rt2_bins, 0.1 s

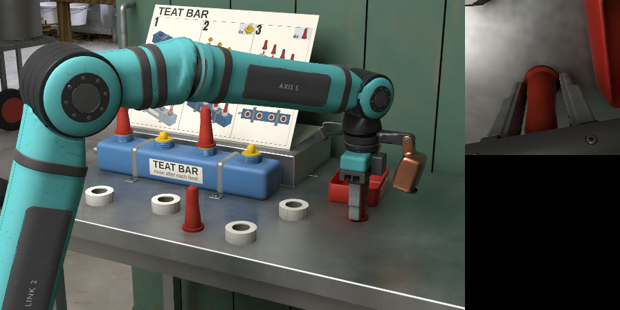R 716 -309 19, 0 0 -100, 99 15 0, 38. Camera -518 -839 583, 79 52 -32, 55 -84 -1

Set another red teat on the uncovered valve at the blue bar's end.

0 128 128 128 128 128 128 173
